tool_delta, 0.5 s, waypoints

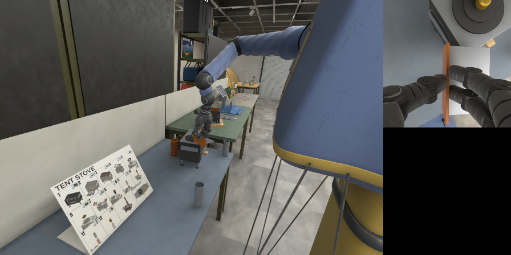R 73 441 1063, -9 96 28, 79 -10 60, 0, tips 0 -11 176, 15 9 178, -15 10 178. Base. Camera 721, 2 34 94, 100 -5 0

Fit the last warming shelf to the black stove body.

R531460502513509434500t500524487i500480490m500481491 B500500500
